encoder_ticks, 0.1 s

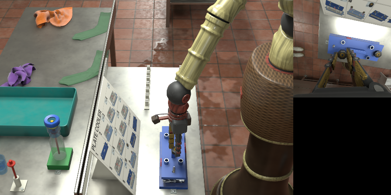R joints -41 30 34 83 0 33 -155, 478 394 1001, 0 -1 -100, 29 -96 1, 33. Torso joints 419. Base. Camera 467 1456 2160, 9 -76 -65, -99 -10 -1
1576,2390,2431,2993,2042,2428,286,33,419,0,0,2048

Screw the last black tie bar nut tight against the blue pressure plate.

1551,2435,2419,2947,2043,2434,194,22,419,0,0,2048
